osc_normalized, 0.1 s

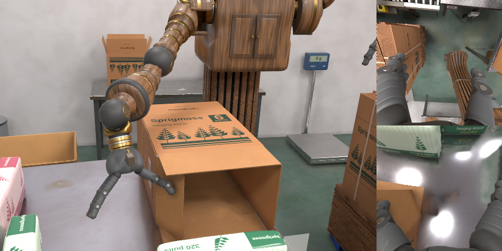R 773 -493 140, 45 17 -88, 28 -96 -4, 126, tips 0 -102 125, 23 102 129, 0 102 129, -23 102 129. L 436 368 421, 0 0 -100, 0 -100 0, 126, tips 0 76 145, 23 -74 147, 0 -74 147, -23 -74 147. Camera 1573 -514 669, -91 17 -37, 17 98 3

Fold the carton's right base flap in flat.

[-0.033, 0.045, -0.017, 0.025, 0.022, 0.042, -1.00, 0.000, 0.000, 0.000, 0.000, 0.000, 0.000, 0.000, 0.000, 0.000, 0.000, 0.000, 0.000, -0.001, 0.001, 0.000, 0.000, 0.000, 0.000, -1.00, 0.000, 0.000, 0.000, 0.000, 0.000, 0.000, 0.000, 0.000, 0.000, 0.000, 0.000, 0.000]
